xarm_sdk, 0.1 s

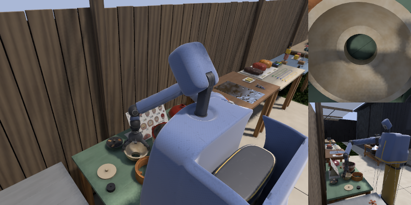R 696 -219 85, 0 -1 -100, 65 76 -1, 152, tips 0 -104 168, 15 102 170, -15 102 170. Base. Camera -228 479 1211, 62 -59 -51, -67 -74 3
arm.set_servo_cartesian([696.1, -219.3, 84.7, -179.7, 0.2, 139.1])
arm.set_gripper_position(850)
arm.move_thumb(0.0, -103.8, 168.0)
arm.move_index(15.2, 101.7, 169.6)
arm.move_middle(-15.2, 102.3, 169.6)
base.move(0.0, 0.0, 0.0)

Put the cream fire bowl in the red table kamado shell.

arm.set_servo_cartesian([694.9, -219.1, 94.1, -179.6, 0.1, 139.2])
arm.move_thumb(0.0, -88.0, 175.4)
arm.move_index(15.2, 90.1, 174.6)
arm.move_middle(-15.2, 89.8, 175.1)
